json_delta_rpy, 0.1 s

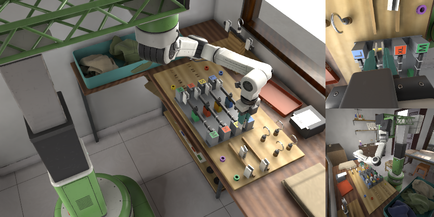R 657 -158 154, 0 -1 -100, -100 -8 0, 18. Base. Camera -27 -802 1223, 28 60 -75, 90 -44 -2

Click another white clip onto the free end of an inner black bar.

{"arm": {"position": {"x": 1.2, "y": 20.6, "z": 0.9}, "rotation": {"roll": 0.1, "pitch": 0.0, "yaw": -1.0}, "grip": 0.00}}
